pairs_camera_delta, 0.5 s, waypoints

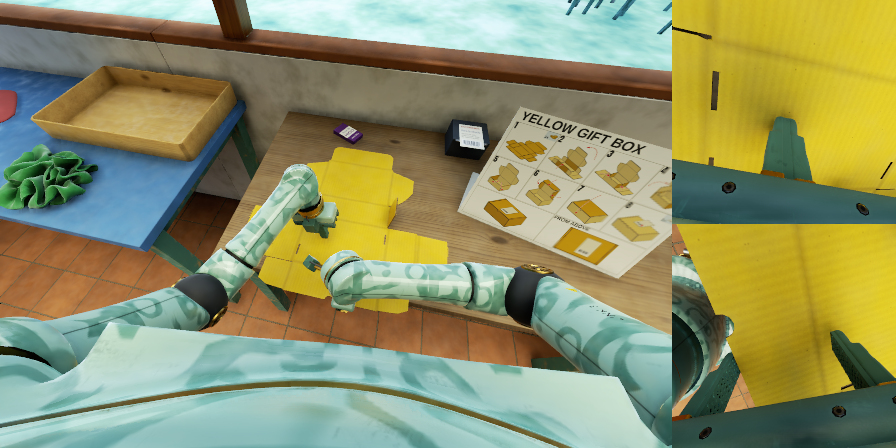R 30 155 613, 5 31 95, 22 -93 29, 91. L -33 27 692, 22 54 81, 95 7 -30, 0. Base. Head 6 59. Camera 620, 0 -52 -85

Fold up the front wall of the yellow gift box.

R: position x=+4 y=-38 z=-27 rotation rx=-4.2 ry=-0.7 rz=+0.6 grip=-1 | L: position x=-1 y=+7 z=+8 rotation rx=-0.5 ry=-0.2 rz=+0.3 grip=+1
